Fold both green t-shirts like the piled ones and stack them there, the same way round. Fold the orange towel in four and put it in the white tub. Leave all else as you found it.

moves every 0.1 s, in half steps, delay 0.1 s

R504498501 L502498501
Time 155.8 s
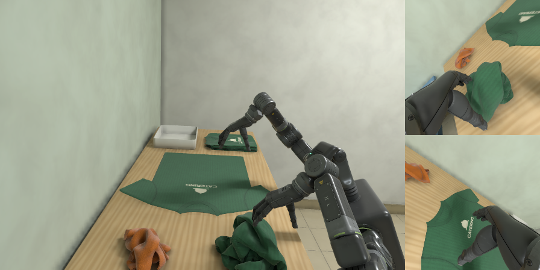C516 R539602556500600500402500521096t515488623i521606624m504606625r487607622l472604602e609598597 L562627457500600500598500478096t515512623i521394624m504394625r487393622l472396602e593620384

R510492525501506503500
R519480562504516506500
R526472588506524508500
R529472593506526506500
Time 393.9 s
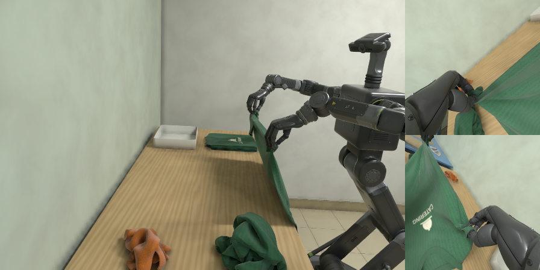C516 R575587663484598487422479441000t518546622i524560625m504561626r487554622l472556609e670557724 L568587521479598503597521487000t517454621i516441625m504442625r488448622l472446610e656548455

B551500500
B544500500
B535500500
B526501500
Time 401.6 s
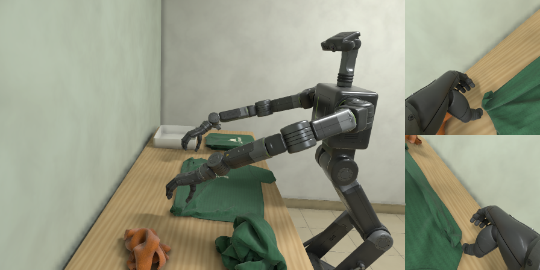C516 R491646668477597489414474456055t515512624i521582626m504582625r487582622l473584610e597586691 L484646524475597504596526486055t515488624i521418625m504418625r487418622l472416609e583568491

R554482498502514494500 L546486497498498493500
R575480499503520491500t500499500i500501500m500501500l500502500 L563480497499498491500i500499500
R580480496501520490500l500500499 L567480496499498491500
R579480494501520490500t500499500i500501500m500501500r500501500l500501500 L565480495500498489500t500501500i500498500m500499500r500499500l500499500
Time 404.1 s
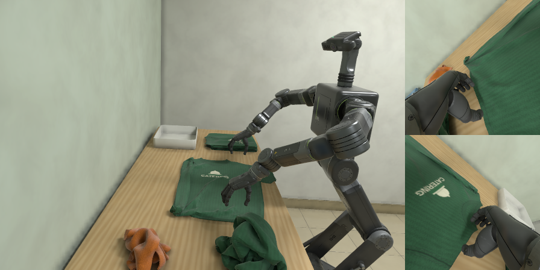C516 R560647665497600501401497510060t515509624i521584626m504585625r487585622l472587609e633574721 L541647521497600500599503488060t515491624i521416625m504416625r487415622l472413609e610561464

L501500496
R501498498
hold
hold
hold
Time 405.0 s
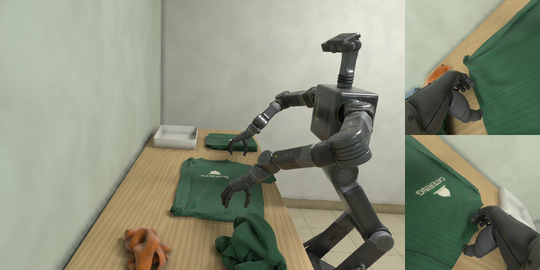C516 R560650665497600501401497510060t515509624i521584626m504585625r487585622l472587609e634578721 L541650521498600500599502488060t515491624i521416625m504416625r487415622l472413609e612567463

R500546500500500500500e521586495 L501546498e527598495
R499540502e519580494 L500538500e524590498
R500524500e519568494 L500522500e524578498
R500506500e515542495 Le519550500
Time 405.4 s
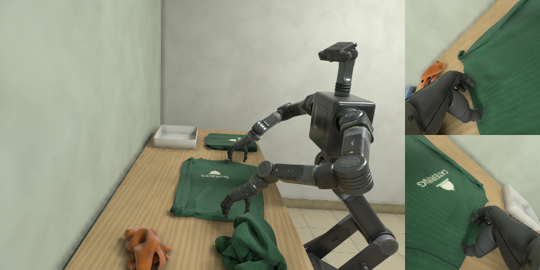C516 R560658665498600501401498510060t515509624i521584626m504585625r487585622l472587609e638596720 L541659521498600500599502488060t515491624i521416625m504416625r487415622l472413609e618588462

Re508518496
L497496501
hold
hold
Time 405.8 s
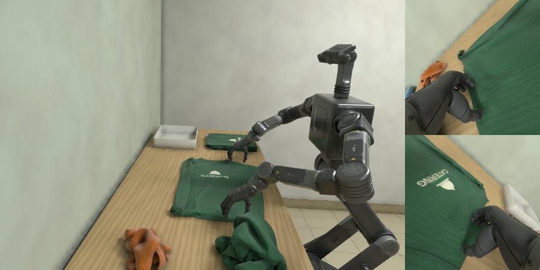C516 R560659665497600501401497510060t515509624i521584626m504585625r487585622l472587609e640601719 L541660521497600500599503488060t515491624i521416625m504416625r487415622l472413609e620594462

R499510508 L499506504
R500516513 L499514508502502501500
R500518511 L500516506
R499514504 L501514503500500500500
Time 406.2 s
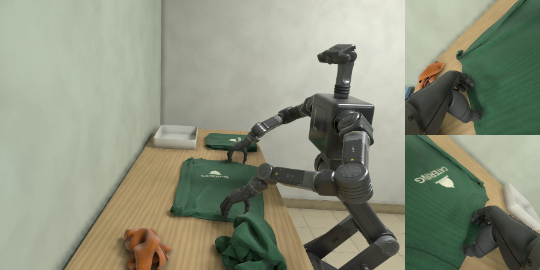C516 R560662666498600501401497510060t515509624i521584626m504585625r487585622l472587609e641601719 L541662522497600501599503487060t515491624i521416625m504416625r487415622l472413609e619595462

R498512499 L500512500
R500510500 L500512500
R500506500
hold
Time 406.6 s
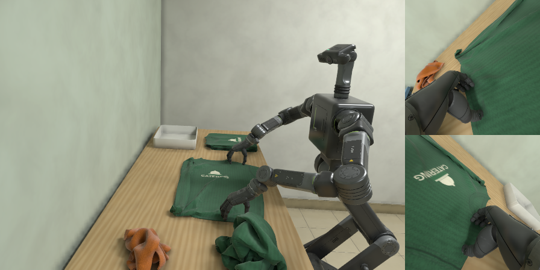C516 R559664667497600501401497510060t514509624i521584626m504585625r487585622l472587609e641602719 L541663522497600501599503488061t515491624i521416625m504416625r487415622l472413609e619596463

Rt501500500
Rt501503500i500498500m500497500r500497500l500497500 Lt500497500i500503500m500503500r500502500l500502500
Rt501509500i500496500m500498500r500494500l500494500 Lt501492500i500504500m500502500r500506500l500506500
Rt501519498i500491499m500495499 Lt501483499i499508500m500504500
R500504500t502526497i500488499m500494499r500495500l500496500 Lt502477497i499511499m500506499r500505500l500504500
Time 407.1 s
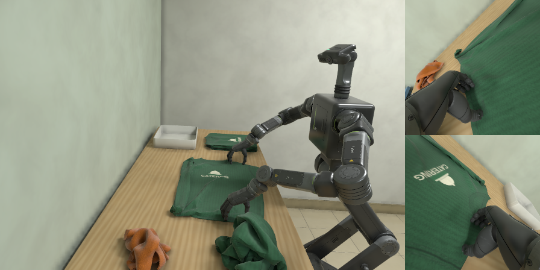C516 R560664666498600501401498510056t515511624i521582626m504583625r487581622l472582609e641602719 L541664522497600501599503488056t515489624i521419625m504417625r487419622l472418610e619596463

R500504500499500502500t502524496i499488499m500492499r500495500l500496500 Lt502477496i500512499m500507499r500504500l500504500
Rt501512498i500491499m500492500r500493500l500493500 Li500510499m500508499r500507500l500506500
Rt500502500m500493500r500491500l500491500 Lt500496500m500506500r500508500l500508500
Rt499496501i500497500m500495500r500491500l500492500 Lt499503502i500503500m500505500r500508500l500508500
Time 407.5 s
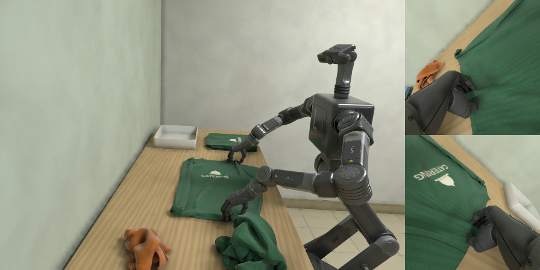C516 R559664666497600500401497510021t517536621i521569624m504574624r487574622l472576609e641602719 L540664522497600501599503488022t517465621i521430625m504426624r487425622l472424610e619596463

Rt499494502r500493500l500494500 Lt499506502r500507500l500506500
Ri500500501l500496500 Ll500504500
Rt499493502i500502501m500500501r500501500l500501500 Lt499506501i500498500m500500501r500500499l501500500
Rt499489502i500506501m500504501r500507500l500506500 Lt499510502i500495501m500497501r500494500l500494500
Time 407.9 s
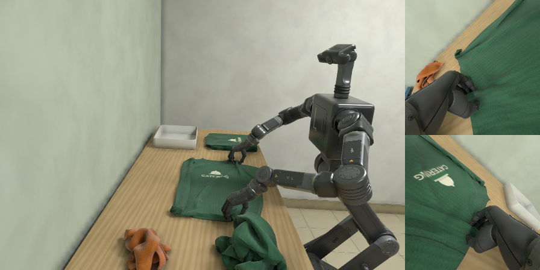C516 R560664666497600500401497510022t516532623i521568625m504570624r487566622l472568609e641602719 L541664522497600501599503488024t516469623i521432625m504429624r487433622l472431610e619596463

Rt499486502i500508501m500506501r500510500l500510500 Lt499513502i500493501m500495501r500491500l500491500
Rt500487501i500508500 Lt500512502i500493501m500495501r500492500
Rt500488501 Lt500511501i500495500m500495500
Rt500490501i500502500 Lt500510501i500496500m500498500
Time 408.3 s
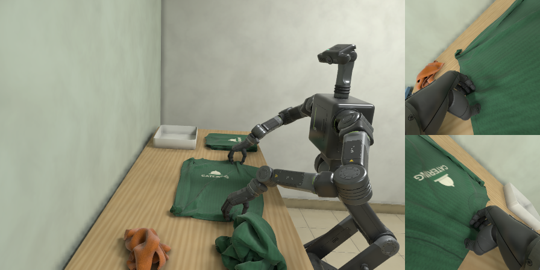C516 R560664666497600500401497510039t515522624i521576626m504576625r487576622l472578609e641602719 L541664522497600501599503488038t515478624i521425626m504425625r487424622l472422610e619596463

R500504500t500491501 Lt500509501i500499500
Rt500498500i500497500m500497500r500498500l500498500 Lt501503500i500503500m500503500r500503500l500501500
Rt500505500i500498500m500499500r500495500l500495500 Lt501495500i500503500m500501500r500505500l500504500
Rt501514498i500494499m500497499 Lt501487498i500506499m500502499
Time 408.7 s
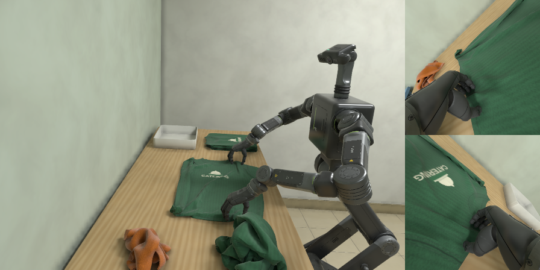C516 R559664666497600500401497510044t515517624i521576626m504576625r487576622l472578609e641602719 L541663522497600501599503488044t514482625i521423626m504424625r487424622l472422610e619596463

Rt501521496i500492498m500496499r500496500 Lt502479496i500508498m500503499
Rt502519496i500491498m500495499r500497500l500497500 L500506500t502480496i500508498m500504499r500502500l500502500
Rt501518495i500491498m500494499r500497500l500497500 Lt502481494i500510498m500506499r500503500l500503500
Rt501508498i500494499m500495499r500496500l500495500 Lt501490497m500506499r500504500l500505500
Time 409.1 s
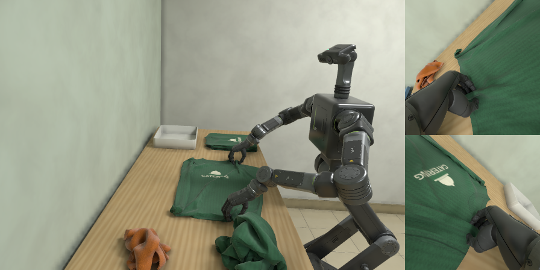C516 R560664666497600500401497510017t516536621i521567624m504571624r487570622l472573609e641602719 L541664522497600501599503488018t516463621i521432624m504428624r487429622l472426610e619596463

Rt500500501i500498500m500497500r500496500l500496500 Lt500499500i500504500m500504500r500504500
Rt499495503m500498501r500495500l500495500 Lt499504503r500504500l500505500
Rt499494503i500501501 Lt499505503i500500501r500503500
Rt499498501i500499501m500498500r500497500l501497500 Lt500502501i500502500m500502500r500503500l501503500
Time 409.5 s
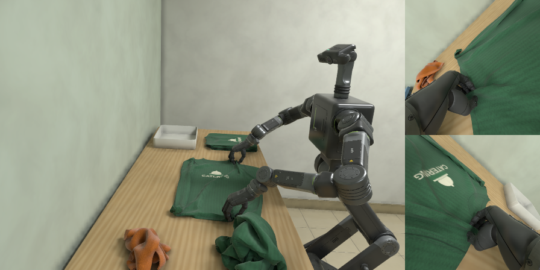C516 R560664666497600500401497510011t516539621i521564624m504567624r487565622l472567609e641602719 L541664522497600501599503488010t516460621i521436624m504433624r487434622l472432610e619596463

Rt500505499i500496500m500496500r500497500l501498500 Lt501494498i500505499m500504500r500503500l501502500
Rt501509497i500494499m500495499l500498500 Lt501490496i500507498m500505499l500502500
Rt502517493i500489497m500493498r500498500l500498500 Lt502481492i500512497m501507499r500502500
Rt502518492i499488496m501493498r500497500l500497500 Lt502480490i499513496m501507498r500502500l500502500
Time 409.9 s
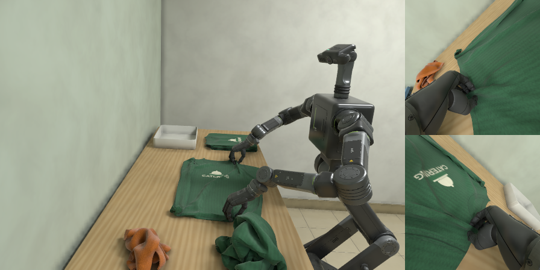C516 R559664666497600500401497510004t516543621i521561624m504563624r487562622l472564609e641602719 L541664522497600501599503488004t516457620i521438623m504436623r487437621l472435610e619596463

Rt502519491i499487496m501493498l500497500 Lt503479489i499514495m500507498r500502500l500502500
Rt503521489i499486495m501493498 Lt503478488i499516494m500507498r500503500l500503500
Rt503523487i500484494m500491497r500498500l500498500 Lm500507498
Rt503524487i500483494r500498500l500498500 Lt503477488m500507498r500502500l500502500
